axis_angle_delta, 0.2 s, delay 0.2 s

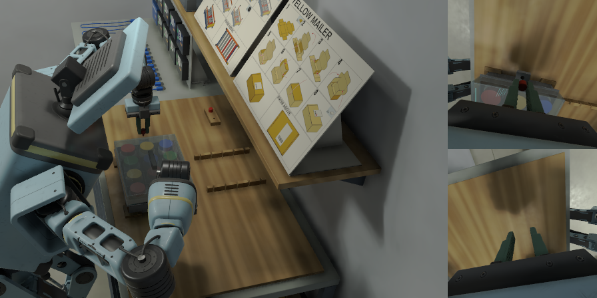R 349 -254 131, 0 0 -100, -100 0 0, 32. L 355 241 115, 0 0 -100, 100 0 1, 16. Base. Camera 109 -1213 1208, 28 73 -62, 95 -30 8

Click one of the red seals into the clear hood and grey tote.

right position: 0.0 0.0 0.0
left position: 0.1 -0.2 -0.9; gripper: 0.0
base: 0.0 0.0 0.0
